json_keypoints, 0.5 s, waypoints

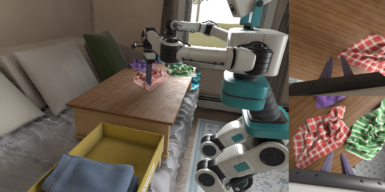R 476 -264 850, 0 1 -100, -73 -68 -1, 30. L 529 20 817, 0 1 -100, 44 -90 -1, 30. Base. Camera 193 1060 1184, 30 -87 -39, -94 -33 2
{"right": {"points": [476.5, -265.3, 969.8, 494.6, -247.1, 849.9, 458.1, -281.3, 849.6]}, "left": {"points": [529.3, 19.0, 937.2, 540.2, -2.9, 817.0, 517.9, 42.2, 817.3]}, "base": [0.0, 0.0, 0.000]}

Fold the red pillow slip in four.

{"right": {"points": [476.2, -266.6, 969.8, 494.2, -248.4, 849.9, 457.8, -282.6, 849.6]}, "left": {"points": [530.8, 1.8, 923.9, 542.1, -20.7, 803.9, 520.0, 24.5, 803.9]}, "base": [0.0, -0.1, 0.000]}
